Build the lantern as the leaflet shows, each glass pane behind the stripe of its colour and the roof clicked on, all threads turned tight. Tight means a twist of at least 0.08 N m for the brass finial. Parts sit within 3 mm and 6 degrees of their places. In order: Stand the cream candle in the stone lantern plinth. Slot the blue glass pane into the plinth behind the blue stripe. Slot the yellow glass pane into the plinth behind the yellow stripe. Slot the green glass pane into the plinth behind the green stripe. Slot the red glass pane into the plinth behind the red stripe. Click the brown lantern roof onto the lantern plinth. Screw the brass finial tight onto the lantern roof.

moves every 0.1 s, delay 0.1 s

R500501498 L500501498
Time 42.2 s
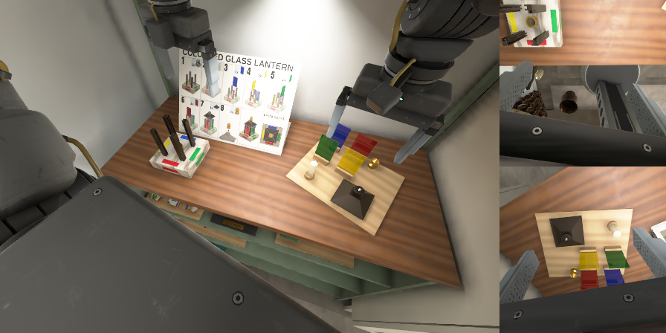C553 R552570315500600500414500551110e571473250 L469559347500600501586501449110e407484319 E532552

L498493491501501499500
L496482479503503499500
R501501498 L496471466506505498500
L498465456507506499500
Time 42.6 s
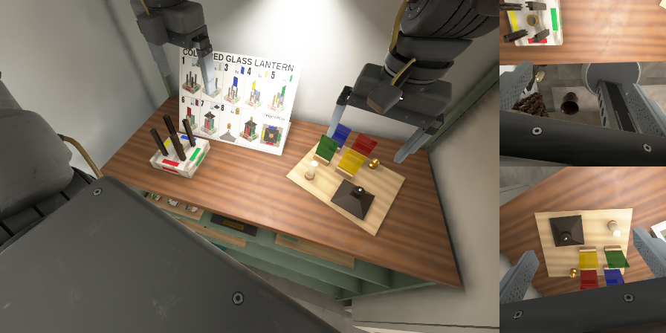C553 R552570315500600500414500551110e571473250 L468551339502600507583502445110e404482312 E532552

L502462451507506499500
L507462450506505500500
L511467456505505500500
R499501499 L513473463504504500500
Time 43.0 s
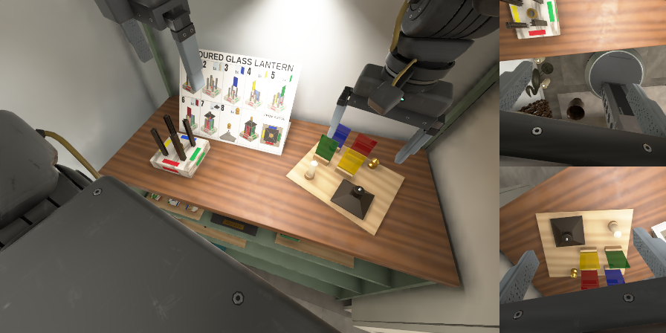C553 R552570315500600500414500551110e571473250 L470538323502599515580507440110e401474297 E532552

L510483474502503500500e518487493
L505492486e517493504
hold
L500501498500500500500
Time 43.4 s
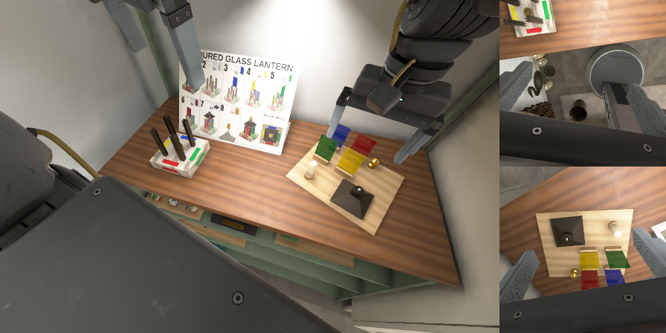C553 R552570315500600500414500551110e570473250 L472533317502598517578509438110e402472293 E532552

hold
hold
hold
hold
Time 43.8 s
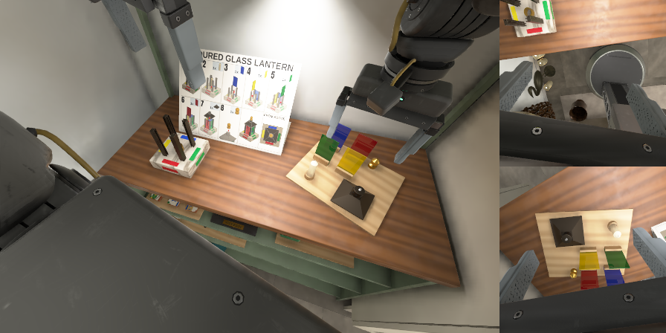C553 R552570315500600500414500551110e570473250 L473533317502598518578509438110e402472292 E532552

L500501496
L500501495
hold
L501500496
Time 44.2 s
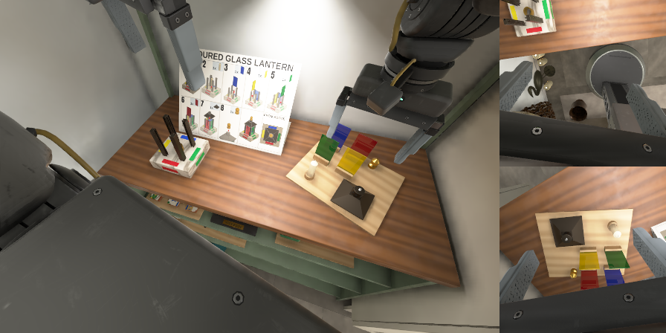C553 R552570315500600500414500551110e571473250 L473534316502598518578509438110e402472292 E532552

hold
hold
hold
B497500503
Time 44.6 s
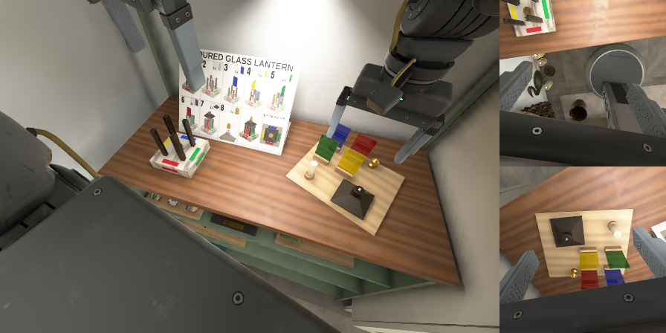C553 R552570315500600500414500551110e571473250 L473534316502598517578509438110e403472292 E532552

B491500513
B481500527
L495500491 B471499542
R491497489 B462498554
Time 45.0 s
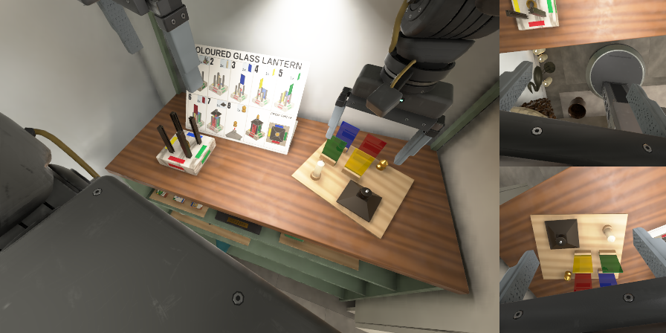C554 R550571311499600499414500551110e567472242 L470534313501599517578510438110e398472288 E532552

B455497565
B449497571
B445496577
R501503499 L504500496499500500500 B444496578
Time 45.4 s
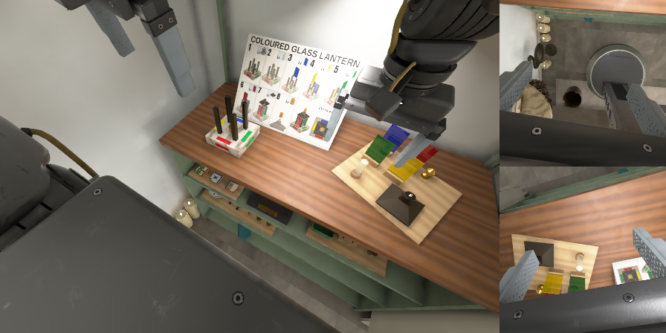C553 R550570311501600500414500551110e568472243 L470534313502598518578509438110e397473286 E532552

R500502499 B447496575
B449497570
B452497565
L503500495 B457497560
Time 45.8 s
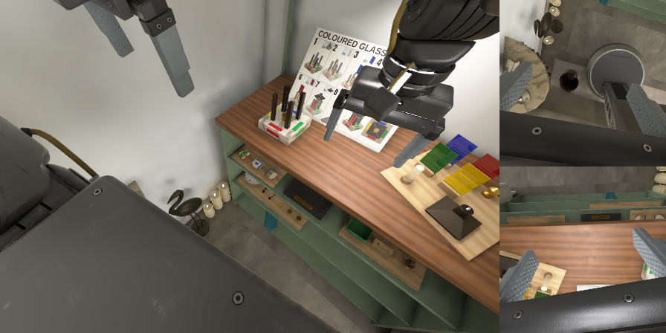C554 R549570311501600500414500551110e568472243 L470534312502598518578509438110e396473286 E532552

B467498545
R501501498 L504500496 B477499529
B489500514
R504503501 L507501500 B501500506
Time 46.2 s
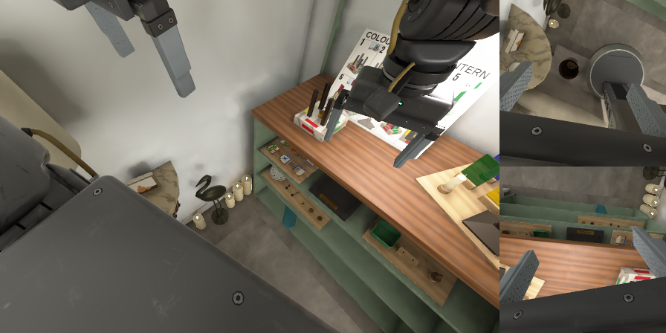C553 R550570311501600501414500551110e569472244 L470534312502598518578509438110e398473287 E532552

B513500510
B524500521
B535501533
B546502542
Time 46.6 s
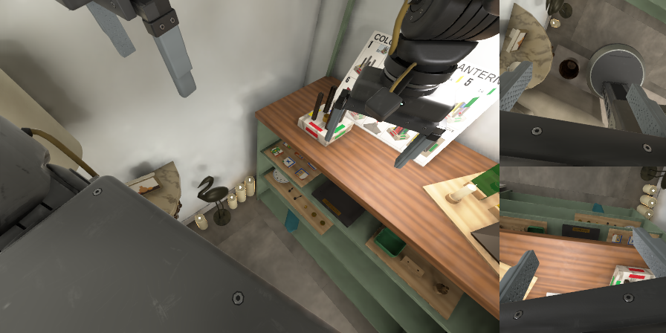C553 R550570311500600501414500551110e568472244 L470534313502598518578510439110e397473287 E532552

L499501498 B554502550
R499503502 L501501499 B560503554
B565504559
R497501499 B569504562
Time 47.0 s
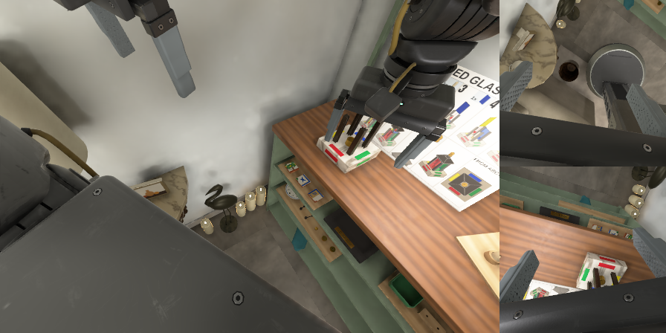C553 R549570311500600500414500551110e567472244 L470534312502598518578510438110e396473286 E532552

B569504561
B566504559
B562504558
B554504553
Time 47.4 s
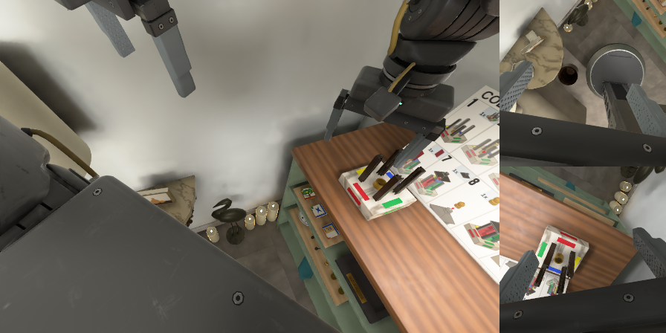C554 R549571311500600500414500551110e567471243 L470534312502598517578509438110e396473285 E532552

B547503542
B538502530
B528502521
R506501504 L508499503 B516501512
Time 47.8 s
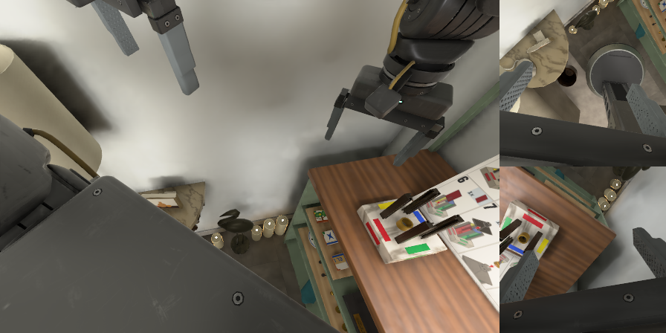C552 R553569316501600501414501551110e574473255 L473533317503598518578509438110e406472297 E532552

L514502515 B506501500
R512508515 L513506518 B502501488
L504503508 B501501475
R497497495 L497498495 B500501461
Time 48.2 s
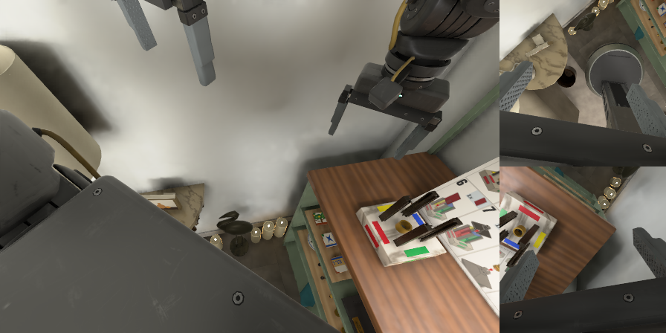C552 R554571319500600499414500551110e572475255 L475534320502599516578509438110e408470297 E532552

R497495492 B499501448
R501498495 B499501438
B500501431
B500501426
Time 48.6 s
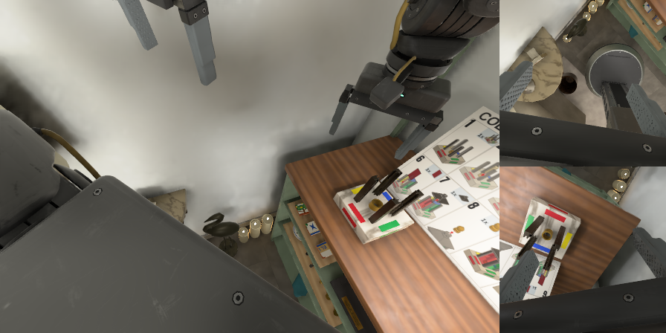C552 R555570319500600500414500551110e574475258 L476533321502598517578509438110e409471300 E532552

R500500501 B500501423
L499499497 B500501425
B501501434
B501501441
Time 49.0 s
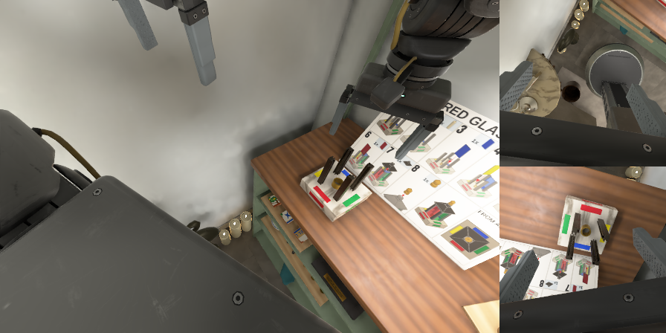C552 R555570319500600500414500551110e574475258 L476533320502598517578509438110e409471300 E532552

B501501451
B500501465
L498500500 B501501481
R498499499
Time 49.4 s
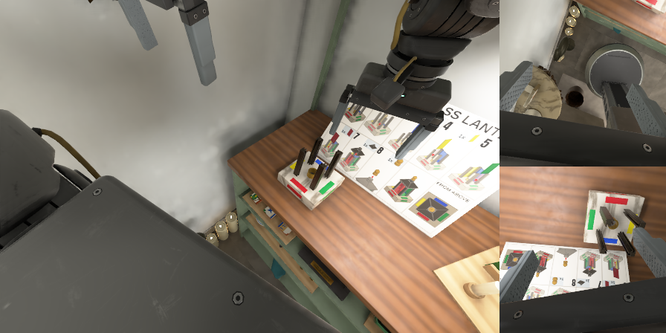C552 R555570319500600500414500551110e573475257 L476533320502599517578509438110e408470299 E532552

hold
hold
hold
L500500500
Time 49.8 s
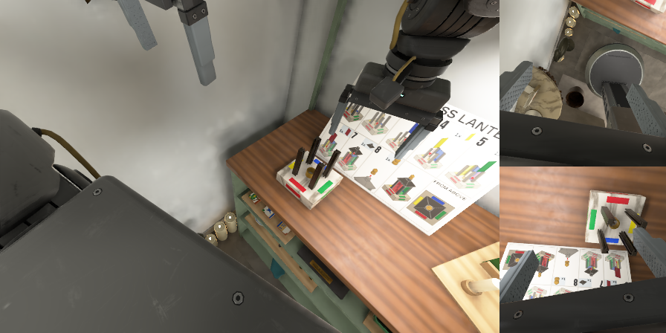C552 R555570319500600500414500551110e574475257 L476533320502598517578509438110e409471299 E532552

hold
hold
R499500500
hold
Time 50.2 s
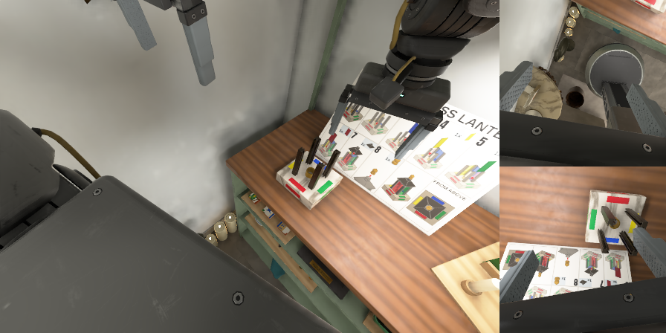C552 R555570319500600500414500551110e574475258 L475533320502598517578509438110e408471299 E532552

hold
B500500500
R500504499e500505500 L500504499e500505500
R500512499e500512500 L500512499e500512500
R500520500e500519500 L500520500e500519500
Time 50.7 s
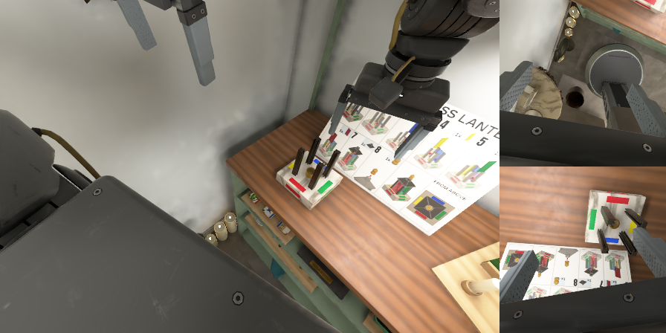C552 R554570319500600500414500551110e574476258 L475534320502598517578509438110e408472299 E532552

R500522501e500522500 L500522501e500522500
R500519500e500520499 L500519501e500520499
R500510500e500511499 L500510500e500512499
hold
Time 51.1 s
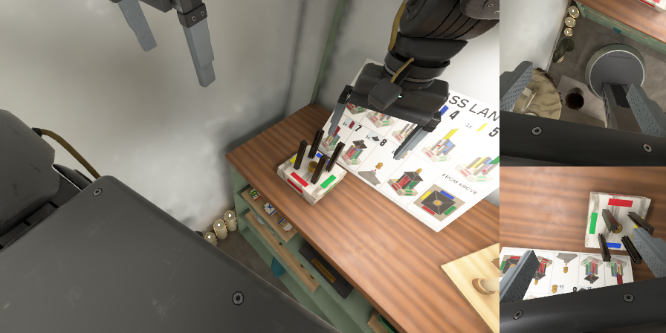C552 R554570319500600500414500551110e573475257 L475534320502599517578509438110e408471299 E532552

hold
hold
hold
hold
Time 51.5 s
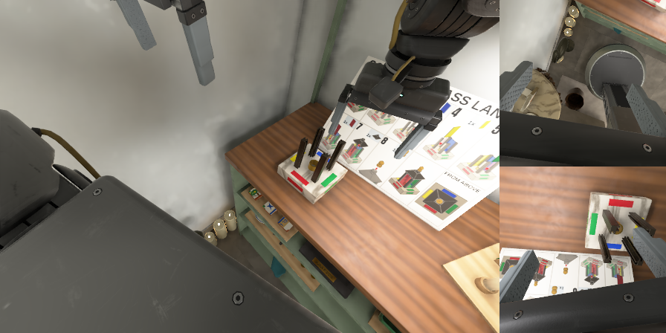C552 R555570319500600500414500551110e574475258 L475533320502598517578509438110e408471299 E532552

E489498
E464494
E430489
E397483
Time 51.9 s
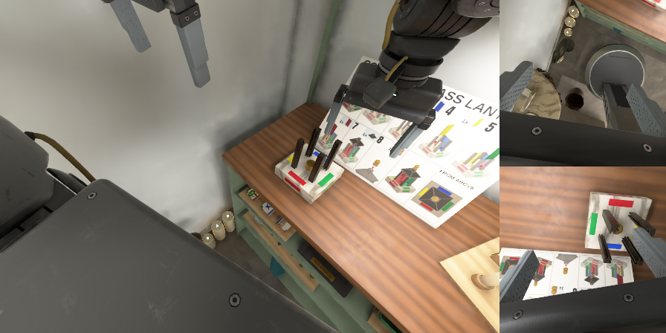C551 R548570323500600500410500544110e571475263 L469534318501598517582509444110e404471292 E528552

E373479
E363478
E369479
E390482
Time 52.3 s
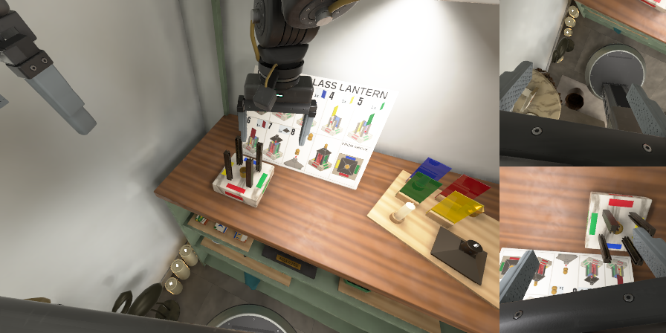C546 R490572332500600500401500487110e543477295 L427535284491598515600509499110e387473226 E494546

E423487
hold
hold
hold
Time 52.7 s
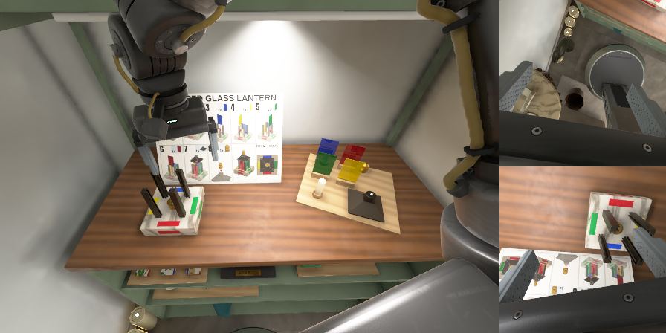C543 R465573325500600500407500463110e525478303 L416536263488598512597509525110e392474197 E479544

hold
hold
hold
hold
R516506505500506500460
